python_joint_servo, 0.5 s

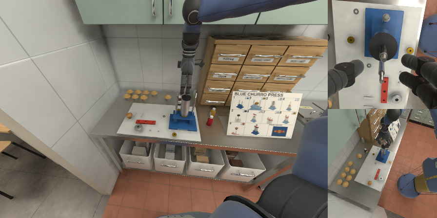R joints 141 42 -128 116 -74 31 -4, 664 -282 307, 0 0 -100, -94 34 0, 55, tips 0 -40 176, 15 38 178, -15 38 178. Torso joints 707. Base. Head -14 40. Camera 137 -28 632, 74 -18 -65, -24 -97 0
arm.servo_j([2.453, 0.738, -2.232, 2.025, -1.300, 0.546, -0.078])
arm.gripper.move(0.055)
arm.move_thumb(0.000, -0.040, 0.176)
arm.move_index(0.015, 0.038, 0.178)
arm.move_middle(-0.015, 0.038, 0.178)
torso.move(0.707)
base.move(0.000, 0.000, 0.000)
head.move(-0.244, 0.698)

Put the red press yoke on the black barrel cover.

arm.servo_j([2.302, 0.595, -2.180, 2.011, -1.183, 0.466, 0.095])
arm.gripper.move(0.038)
arm.move_thumb(0.000, -0.031, 0.176)
arm.move_index(0.015, 0.031, 0.177)
arm.move_middle(-0.015, 0.030, 0.178)
